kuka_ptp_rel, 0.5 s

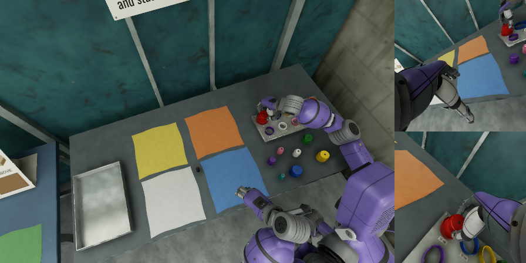R joints 148 23 -70 65 -119 94 -134, 733 -136 65, 0 0 -100, 98 -17 0, 41, tips 15 17 124, 24 72 125, 6 73 125, -10 43 56. L joints 169 58 -61 111 99 -115 54, 451 236 176, 0 0 -100, -100 0 0, 96, tips 15 12 123, 21 -106 124, 4 -106 125, -13 -107 122. Torso joints 111. Base. Camera 440 429 989, 41 -23 -88, -61 -79 -8

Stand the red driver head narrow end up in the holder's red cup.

R: PTP_REL {A1 -1.32, A2 0.81, A3 -0.36, A4 1.85, A5 -0.35, A6 -0.67, A7 1.15}
R: GRIP(26.4)
R: SET_thumb({thumb_x 1.6, thumb_y 0.3, thumb_z 0.1})
R: SET_middle({middle_x 0.3, middle_y -0.8, middle_z -1.0})
